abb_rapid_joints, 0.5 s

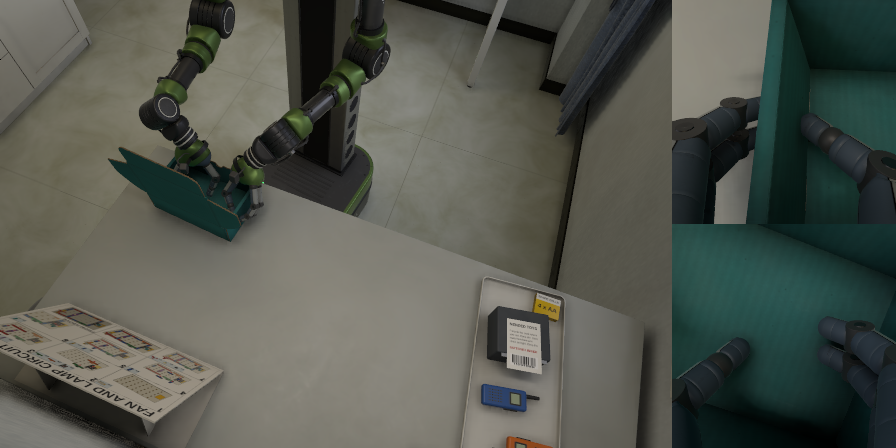R joints -15 7 86 41 -84 66, 541 -20 803, 37 14 -92, 49 -87 6, 51, tips 0 -35 146, 12 33 147, -12 33 146. L joints -9 -9 100 34 -52 74, 547 131 818, 66 14 -74, 8 -99 -11, 17, tips 0 20 144, 12 -15 145, -12 -14 145. Torso joints 656. Base. Camera 994 627 1904, -44 -21 -87, -50 87 4
T_ROB_R: MoveAbsJ [-14.7,7.4,85.7,41.0,-84.4,65.7], vmax, fine, tool0;
T_ROB_R: g_MoveTo 50.6;
T_ROB_R: Set_thumb [0.0,-34.7,145.8];
T_ROB_R: Set_index [11.5,33.2,146.7];
T_ROB_R: Set_middle [-11.5,32.7,146.5];
T_ROB_L: MoveAbsJ [-9.0,-9.4,100.3,34.0,-51.5,73.6], vmax, fine, tool0;
T_ROB_L: g_MoveTo 17.2;
T_ROB_L: Set_thumb [0.0,19.7,143.7];
T_ROB_L: Set_index [11.5,-15.3,145.4];
T_ROB_L: Set_middle [-11.5,-13.9,144.7];
Set_torso [656.3];
Set_base [0.0,0.0,0.0];

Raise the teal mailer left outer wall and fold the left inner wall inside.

T_ROB_R: MoveAbsJ [-15.6,7.2,84.2,39.3,-82.5,65.7], vmax, fine, tool0;
T_ROB_R: g_MoveTo 62.2;
T_ROB_R: Set_thumb [0.0,-46.0,147.3];
T_ROB_R: Set_index [11.5,33.4,146.6];
T_ROB_R: Set_middle [-11.5,33.6,146.5];
T_ROB_L: MoveAbsJ [-8.8,-9.1,100.0,34.4,-51.7,73.2], vmax, fine, tool0;
T_ROB_L: g_MoveTo 0.0;
T_ROB_L: Set_thumb [0.0,1.2,137.2];
T_ROB_L: Set_index [11.5,3.1,138.6];
T_ROB_L: Set_middle [-11.5,-0.4,140.3];
Set_torso [655.4];
